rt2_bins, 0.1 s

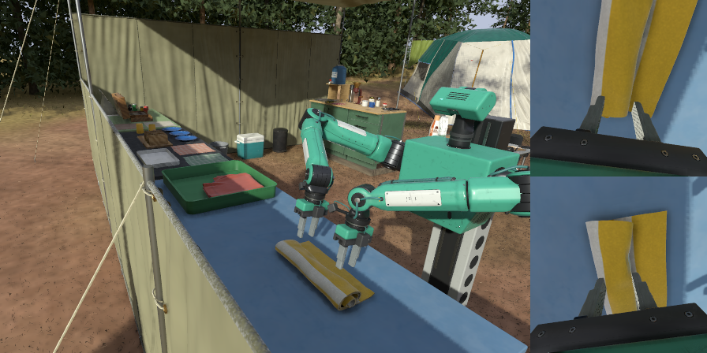R 639 -133 106, 17 0 -99, -99 1 -17, 40. L 641 62 105, 17 1 -99, -99 1 -17, 42. Base. Camera 1278 626 670, -49 -80 -34, -86 51 3

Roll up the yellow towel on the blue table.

0 135 128 127 128 143 128 156 135 128 126 129 141 128 158 128 128 128
